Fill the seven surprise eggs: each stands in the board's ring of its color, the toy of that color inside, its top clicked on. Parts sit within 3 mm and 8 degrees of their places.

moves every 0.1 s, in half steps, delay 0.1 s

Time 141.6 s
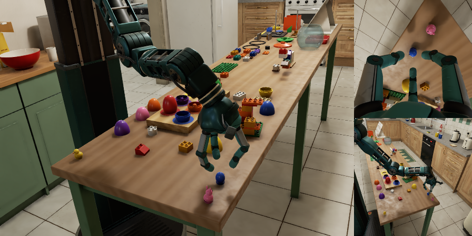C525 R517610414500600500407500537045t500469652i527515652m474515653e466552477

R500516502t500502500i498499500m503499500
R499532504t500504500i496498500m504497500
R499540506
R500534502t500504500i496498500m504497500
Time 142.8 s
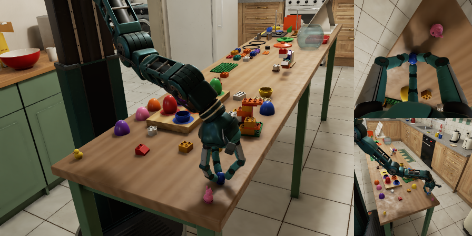C525 R517619415500600500407500537018t500481653i516509653m487508653e466552477

Rt500502499i496498498m504498498
Rt500502498i495497497m505497497
hold
R500498500i496498497m504498497
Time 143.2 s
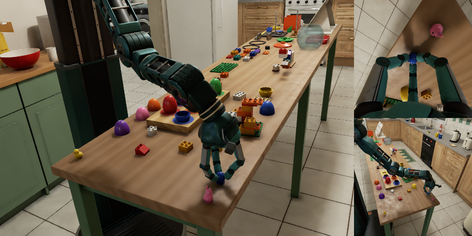C525 R517619415500600500407500537017t500482652i515509653m487507653e466552477

R499482504
R496464513500498500500
R493452533500496500500
R488446556500494500500
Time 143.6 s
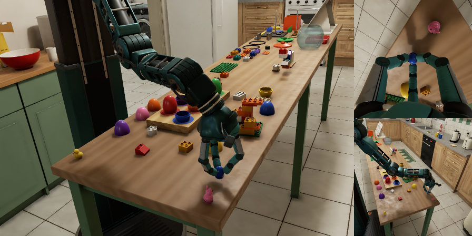C525 R517614417500600500407500536017t500482652i515509652m487507652e465554479

R481446576500490500500
R476448588500488500500
R476458596502486500500
R474468601502484502500
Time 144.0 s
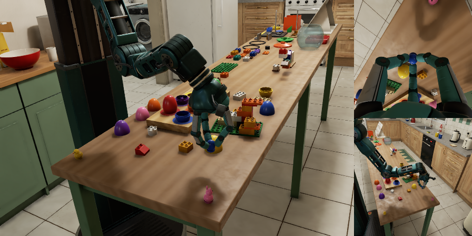C525 R512602435501600499404501528017t500482652i515509652m487507652e459564493

R475480605502480502500
R475490607502478502500
R473498607502478500500
R473500607502476500500
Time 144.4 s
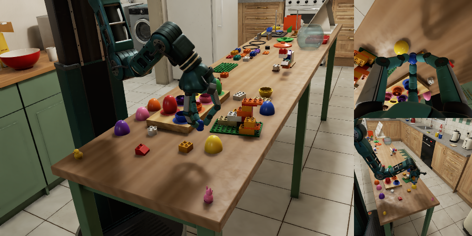C525 R507599457500600499401501514017t500482652i515509652m487507652e452571506

R473502607502474502500
R475500605502474502500
R474500603502472500500
R474502603502470500500
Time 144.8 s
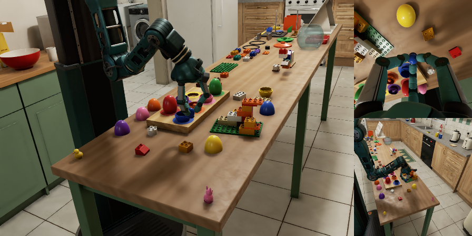C525 R501599479500600500400500495017t500482652i515509652m487507652e442574519

R479502592500472500500
R481500578500474500500
R486500557502480502500
R490500540502484502500
